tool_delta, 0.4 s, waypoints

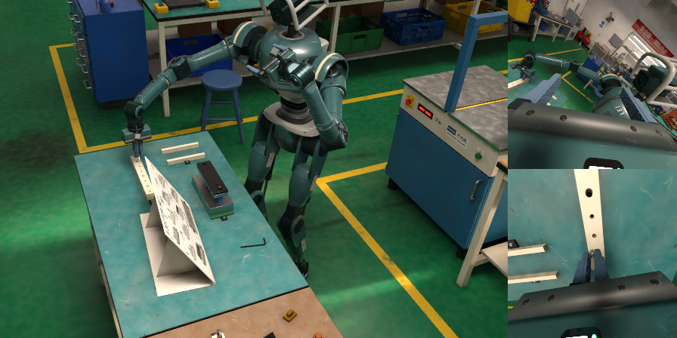R -435 1283 1858, 0 100 0, -88 0 -48, 9. L 59 759 1686, -56 11 82, 72 -41 55, 110. Base. Camera 1367, 2 59 81, 100 -4 0

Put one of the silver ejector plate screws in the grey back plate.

R607445468500501451491 L500500500 B500500500
